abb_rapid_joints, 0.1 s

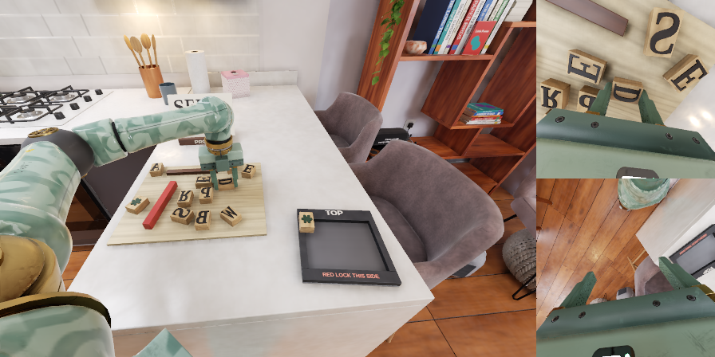R joints 125 56 -78 125 -110 138 -157, 341 -231 254, 0 0 -100, 0 100 0, 110. L joints 80 68 -72 97 120 -112 -69, 479 415 25, 0 0 -100, 73 -68 -1, 45. Torso joints 297. Base. Head 34 39. Camera 153 47 433, 64 43 -63, 56 -83 0
T_ROB_R: MoveAbsJ [125.2,56.2,-78.0,124.8,-109.9,138.2,-157.2], vmax, fine, tool0;
T_ROB_R: g_MoveTo 110.0;
T_ROB_L: MoveAbsJ [80.2,68.5,-72.0,97.2,119.8,-111.9,-68.7], vmax, fine, tool0;
T_ROB_L: g_MoveTo 44.8;
Set_torso [297.1];
Set_base [0.0,0.0,0.0];
Set_head [33.8,39.3];

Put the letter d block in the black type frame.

T_ROB_L: MoveAbsJ [80.3,68.5,-72.0,97.1,120.3,-112.3,-68.6], vmax, fine, tool0;
T_ROB_L: g_MoveTo 34.8;
